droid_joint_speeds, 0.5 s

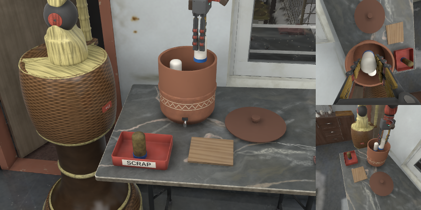R joints -23 9 23 96 0 53 -167, 529 209 326, 0 -1 -100, 18 -98 1, 46. Torso joints 266. Camera 1056 -973 890, -44 71 -55, 86 50 -4

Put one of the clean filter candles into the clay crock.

[-0.02, 0.10, 0.15, 0.05, 0.00, -0.32, -0.01, 0.72, 0.000]
